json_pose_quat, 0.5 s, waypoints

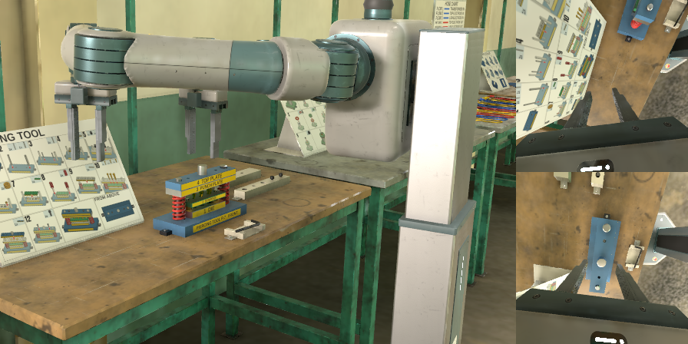R 505 3 192, 0 0 -100, -99 15 0, 68. L 614 323 229, 0 0 -100, -96 -28 0, 49. Base. Camera -403 1490 579, 43 -87 -24, -89 -45 3
{"right": {"position": [0.505, 0.003, 0.192], "rotation": [0.002, 0.652, -0.758, 0.000], "gripper": 0.068}, "left": {"position": [0.614, 0.323, 0.229], "rotation": [0.001, -0.801, 0.598, 0.001], "gripper": 0.049}, "base": [0.000, 0.000, 0.000]}

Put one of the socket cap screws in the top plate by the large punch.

{"right": {"position": [0.504, 0.002, 0.193], "rotation": [0.002, 0.652, -0.758, -0.001]}, "left": {"position": [0.613, 0.322, 0.230], "rotation": [0.001, -0.801, 0.598, 0.002]}, "base": [-0.047, 0.050, -0.117]}
